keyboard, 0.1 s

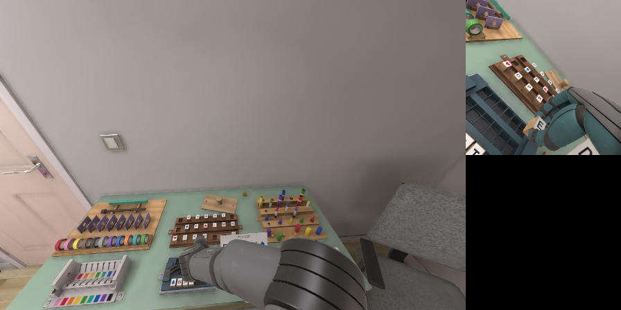R -118 623 292, 0 100 1, -7 -1 100, 17, tips 13 24 104, 19 53 106, 3 54 106. Base. Camera 723, 0 53 85, 100 0 0

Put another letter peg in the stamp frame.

> a2 f8 s10 x15
